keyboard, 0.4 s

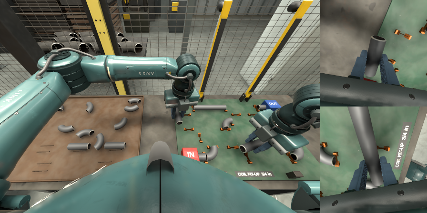R 314 386 165, -2 100 0, 29 0 -96, 26. L 70 386 291, -1 100 -1, 99 1 15, 26. Base. Head 0 49. Camera 472, 0 75 66, 100 0 0

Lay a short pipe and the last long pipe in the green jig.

R> d42 f5 s16 e14 x25 L> d46 f5 w10 e7 x25
